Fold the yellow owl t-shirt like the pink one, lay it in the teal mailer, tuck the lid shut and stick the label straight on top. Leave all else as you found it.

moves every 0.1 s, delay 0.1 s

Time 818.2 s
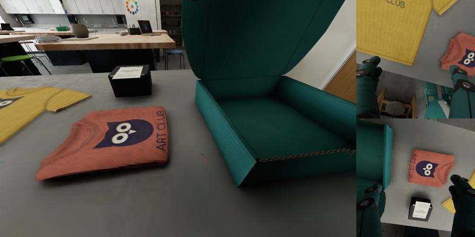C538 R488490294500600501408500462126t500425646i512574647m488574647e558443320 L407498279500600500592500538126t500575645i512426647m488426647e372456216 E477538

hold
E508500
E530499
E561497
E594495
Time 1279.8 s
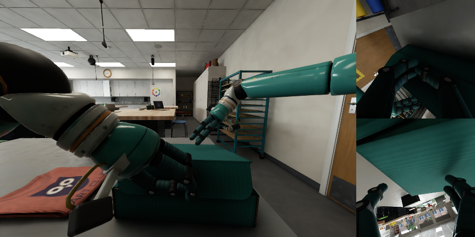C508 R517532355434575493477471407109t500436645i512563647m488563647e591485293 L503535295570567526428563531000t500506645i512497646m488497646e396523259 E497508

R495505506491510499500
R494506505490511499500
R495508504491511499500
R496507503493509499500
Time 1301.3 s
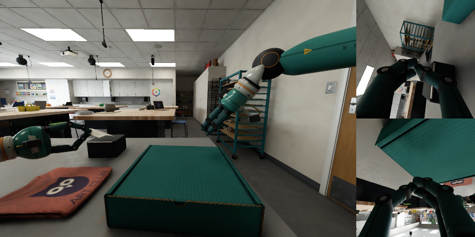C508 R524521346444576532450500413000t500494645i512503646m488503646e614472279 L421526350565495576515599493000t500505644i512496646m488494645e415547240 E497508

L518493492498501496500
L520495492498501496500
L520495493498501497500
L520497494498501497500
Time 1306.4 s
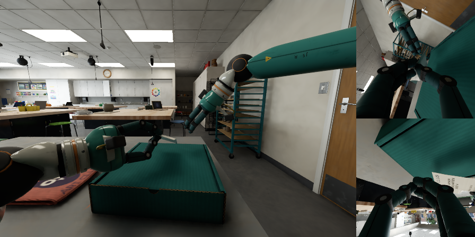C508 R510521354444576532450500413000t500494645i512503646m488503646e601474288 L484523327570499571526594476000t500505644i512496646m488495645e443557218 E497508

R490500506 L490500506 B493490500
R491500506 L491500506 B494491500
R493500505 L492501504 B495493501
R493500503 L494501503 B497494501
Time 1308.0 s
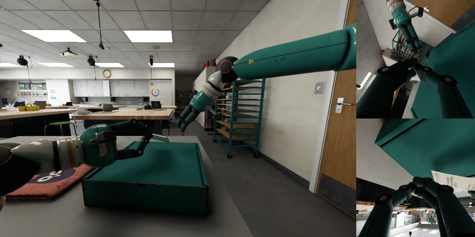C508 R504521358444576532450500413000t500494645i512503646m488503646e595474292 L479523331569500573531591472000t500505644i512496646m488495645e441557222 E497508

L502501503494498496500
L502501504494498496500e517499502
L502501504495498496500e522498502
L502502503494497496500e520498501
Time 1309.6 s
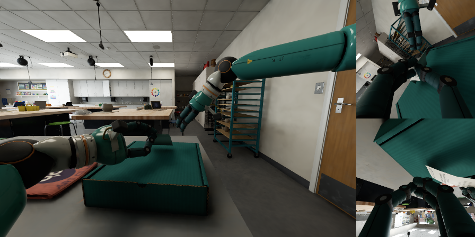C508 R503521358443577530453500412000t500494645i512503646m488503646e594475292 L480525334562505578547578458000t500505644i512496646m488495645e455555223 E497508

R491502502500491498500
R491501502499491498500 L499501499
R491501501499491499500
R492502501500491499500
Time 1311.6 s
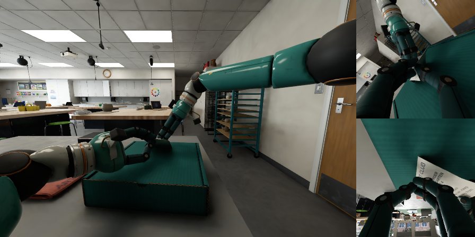C508 R486531356443582500500500400000t500494645i512503646m488503646e568482299 L480529334562505578546578458000t500505644i512496646m488495645e455556220 E497508

R500500500
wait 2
R500501500 L500501500
R499502499 L500501499
R498504498 L500501499
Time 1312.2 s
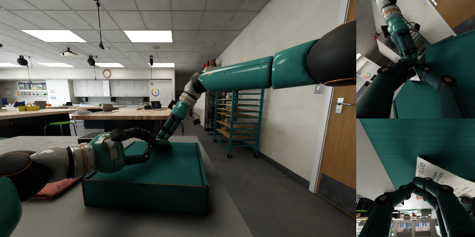C508 R485531356443582500500500400000t500494645i512503646m488503646e568482299 L480529333562505578547578458000t500505644i512496646m488495645e455556220 E497508

R497505497 L500501499
R497505497 L500502499
R498505497 L500502499
R499506498 L500502500
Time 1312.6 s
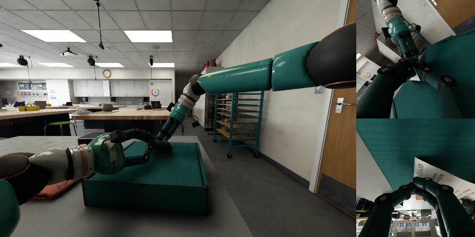C508 R484533355443582500500500400000t500494645i512503646m488503646e568483299 L480529333562505578547578458000t500505644i512496646m488495645e455556219 E497508

R499506498 L500502500
R499506498 L500502500
R499506498 L500502500
R499506499 L500502500
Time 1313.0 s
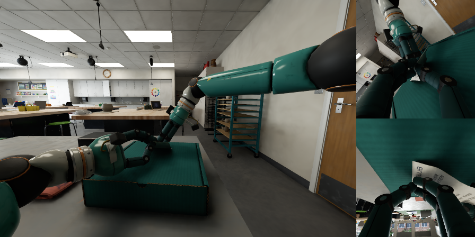C508 R484535354443582500500500400000t500494645i512503646m488503646e568484299 L480530333562505578547578458000t500505644i512496646m488495645e455556219 E497508

R500507499i500499500
R500508499 L500501500
R501508499 L500501500
hold
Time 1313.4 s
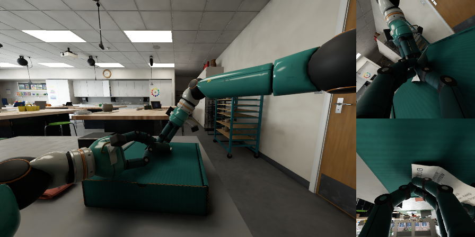C508 R484536354442582500500501400000t500493645i512501644m488503646e568485299 L480531333562505578546578458000t500505644i512496646m488495645e455556219 E497508

R501508500 Lt500490495i500507497m500506497
hold
hold
R501506500t500501499 Lt500495498i500504499m500503499
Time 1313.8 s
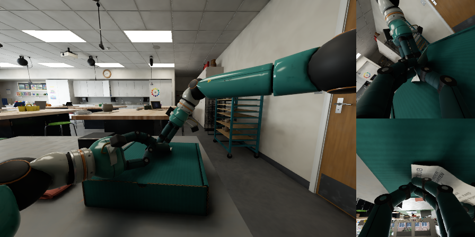C508 R484536354442581500500501400000t500493645i512500644m488503646e568485299 L480531333562505578546578458000t500505644i512496646m488495645e455556219 E497508

R501505500i500502502 L500498501t500501500i500501500m500501500
Lt500502500i500499500m500498500
L499497500t500503500i500497500m500497500
Rm500499500 L499497499t500503500i500496500m500495500
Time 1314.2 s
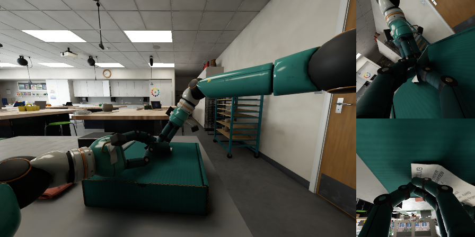C508 R484536354442582500500500400000t500493645i512501644m488502646e568485299 L480531333562505578547578458000t500508645i512495647m488494645e455556219 E497508

L500498499t500508500i500489500m500491501
L499498497t500511500i500489500m500491501
L498498494t500511500m500492501e492502495
Ri500502501 L498499491t500509500e491502492
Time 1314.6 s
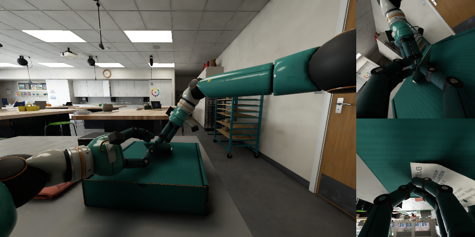C508 R484536354442582500500500400000t500493645i512501644m488502646e568485299 L480530332562505578547578458016t500518645i512485647m488486646e455556219 E497508

L497499489
L495498487
L493499486t500499500
L491499486
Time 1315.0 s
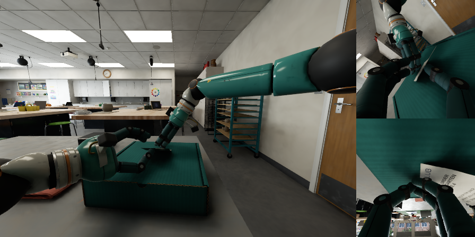C508 R484536354442582500500500400000t500493645i512501644m488502646e568485299 L478529327562505578547578459025t500525645i512482647m488482646e452557215 E497508

L489498486t500498500
L486498487t500498500
L485496488t500497500
L485496490
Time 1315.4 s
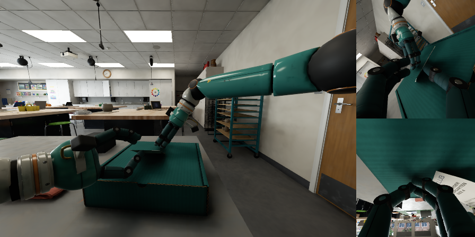C508 R484536354442582500500501400000t500493645i512501644m488502646e568485298 L473528321562505578546578458023t500522645i512482647m488482646e450557209 E497508

L486496493t500498500
L492498497t500498500
hold
Lt500499501
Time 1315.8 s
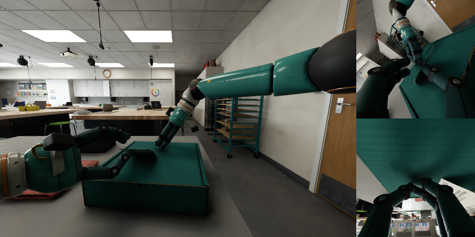C508 R484536354442582500500501400000t500493645i512501644m488502646e568485298 L468526318562505578546578458020t500520645i512482647m488482646e447558208 E497508

hold
R501503500
R501501500 L500499501
R502499501 L501498502
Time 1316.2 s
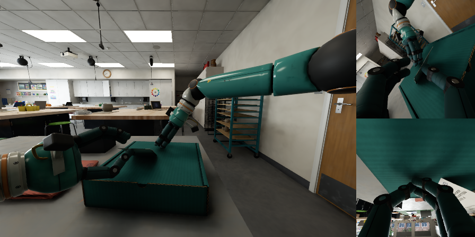C508 R484536354442582500500500400000t500493645i512501644m488502646e568485298 L468527318562505578546578458020t500519646i512482647m488482646e447558208 E497508

R502494501 L502497504t500501500
R502490501 L503497505e508499508
R501490501 L504498507500501500500t500501499e511498511
R501493502 L505500509500502500500e509498513
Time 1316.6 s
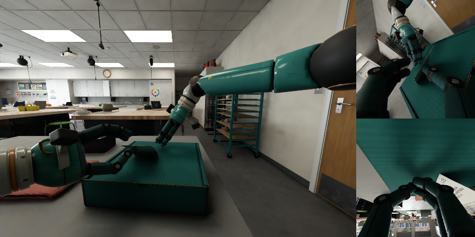C508 R484533354443582500500500400000t500493644i512503645m488502646e569483299 L469525320563505578546578458021t500520646i512482647m488482646e449558211 E497508

R501494502 L506500510500503500500e503499513
R501496501i500499500 L506501510500503500500
R501496500 L506500509500502500500
R501497500 L506500509500502500500
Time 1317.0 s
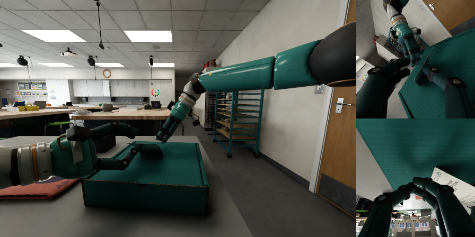C508 R485531355443582500500500400000t500493644i512502645m488502646e569482299 L472525325566504575545578456021t500520645i512482647m488482646e450557216 E497508

R501497501t500502500 L506500509500503500500
R501498501 L506501510
L505500510500502500500
R500499500 L506500509500502500500
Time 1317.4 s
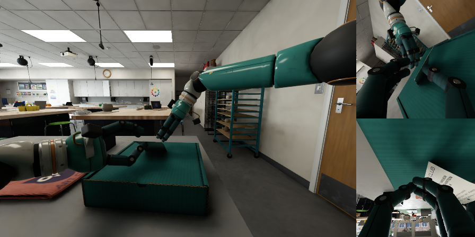C508 R485530355443582500500500400000t500493645i512502646m488503646e569482299 L475525329568504573543578455021t500520645i512482647m488482646e449557221 E497508

Rt500502499 L506500509500502500500
L506500509
R501500500 L505501507500501500500t500500501
L504500505500501500500
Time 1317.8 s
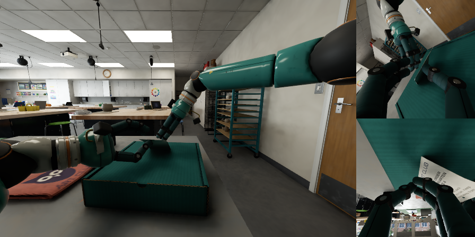C508 R485530355443582500500500400000t500494645i512502646m488503646e569482299 L477525333570504571542578454021t500520645i512482647m488482646e449556225 E497508

hold
L500501501t500499500
hold
L500500500
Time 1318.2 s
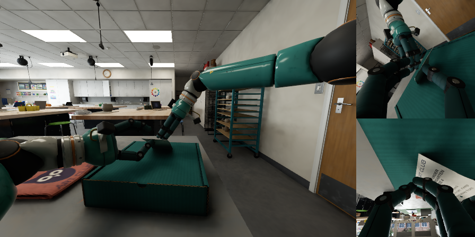C508 R486530355443582500500500400000t500494645i512502646m488503646e569482299 L478525333570504571542578454021t500520646i512482647m488482646e449556226 E497508

hold
hold
R499501500 L500501500499500500500
L500502499
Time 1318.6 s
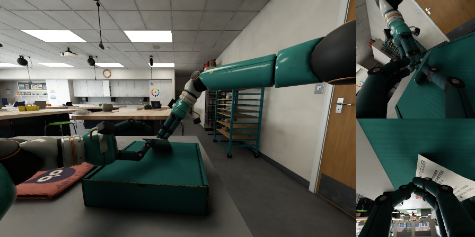C508 R486530355443582500500500400000t500494645i512502646m488503646e569482299 L478525333570504571542578454020t500520646i512482647m488482646e449556226 E497508

R499502499 L500503498499500500500t500500499
R499502499 L500505498498500500500
R499503499 L499506498497499500500
R498503498 L499505499
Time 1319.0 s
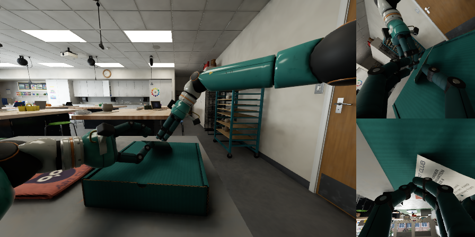C508 R485530355443582500500500400000t500494645i512502646m488503646e569482299 L478527333570506571542577452020t500520645i512482647m488482646e449556225 E497508

R498504498 L500505499498499501500
R498504498 L500505499498500501500
R498504498 L500505498498500500500
R498504498 L499506499498500500500
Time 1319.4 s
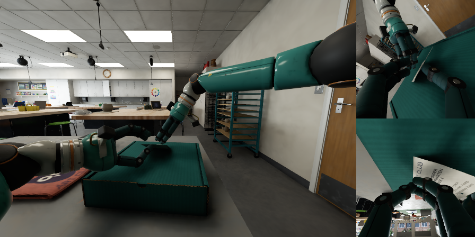C508 R484532354443582500500500400000t500494645i512502646m488503646e569483299 L477529332570509571542576450020t500520645i512482647m488482646e449556224 E497508

R498504498 L500505499498500500500t500501501
R498505498 L500504499498500500500
R499505498 L500503499498500500500
R500505499 L500503500
